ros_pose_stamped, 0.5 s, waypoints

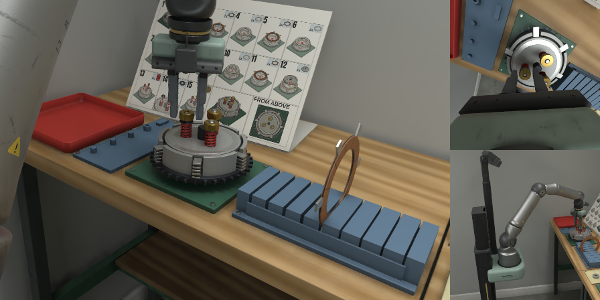R 580 203 109, 0 0 -100, 51 -86 0, 32. Camera 23 -224 372, 77 48 -43, 55 -83 7
pose: {position: {x: 0.5801, y: 0.2035, z: 0.1092}, orientation: {x: 0.964, y: 0.267, z: 0.001, w: 0.001}}
gripper: {position: 0.0323}

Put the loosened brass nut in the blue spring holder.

pose: {position: {x: 0.5802, y: 0.2037, z: 0.1090}, orientation: {x: 0.957, y: -0.291, z: 0.001, w: 0.001}}
